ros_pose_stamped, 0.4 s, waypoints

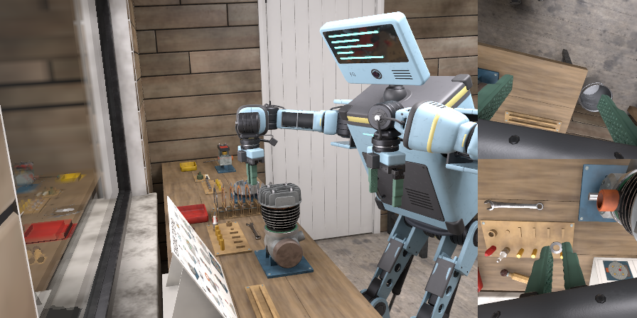R 478 -306 246, -1 0 -100, 9 100 0, 14. L 389 205 302, 0 -1 -100, 34 94 -1, 110. Base. Camera 1253 959 672, -49 -84 -23, -86 51 -6
right_pose: {position: {x: 0.4780, y: -0.3056, z: 0.2458}, orientation: {x: -0.047, y: -0.999, z: 0.001, w: 0.004}}
right_gripper: {position: 0.0138}
left_pose: {position: {x: 0.3895, y: 0.2046, z: 0.3018}, orientation: {x: -0.171, y: -0.985, z: 0.006, w: 0.001}}
left_gripper: {position: 0.1100}
base: {forward: 0.0000, left: 0.0000, turn_left: 0.000}

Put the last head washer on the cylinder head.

right_pose: {position: {x: 0.4649, y: -0.2041, z: 0.2974}, orientation: {x: -0.041, y: -0.999, z: 0.005, w: 0.004}}
right_gripper: {position: 0.0000}
left_pose: {position: {x: 0.3894, y: 0.2047, z: 0.3017}, orientation: {x: -0.170, y: -0.985, z: 0.005, w: -0.007}}
base: {forward: -0.0003, left: -0.0001, turn_left: 0.000}
